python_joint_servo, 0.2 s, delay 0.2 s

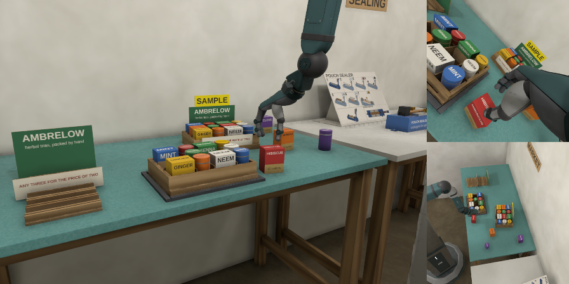R joints 101 73 99 -29 6, -28 -532 113, 6 -2 -100, -27 -96 1, 51, tips 15 13 125, 21 80 125, 4 80 125. Torso joints 917. Base. Camera 798 -135 322, -78 -57 -25, -59 81 0
arm.servo_j([1.769, 1.270, 1.730, -0.514, 0.097])
arm.gripper.move(0.051)
arm.move_thumb(0.015, 0.013, 0.125)
arm.move_index(0.021, 0.080, 0.125)
arm.move_middle(0.004, 0.080, 0.125)
torso.move(0.917)
base.move(0.000, 0.000, 0.000)

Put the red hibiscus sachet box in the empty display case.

arm.servo_j([1.761, 1.270, 1.733, -0.516, 0.101])
arm.move_thumb(0.015, 0.014, 0.125)
base.move(0.008, 0.000, -0.016)
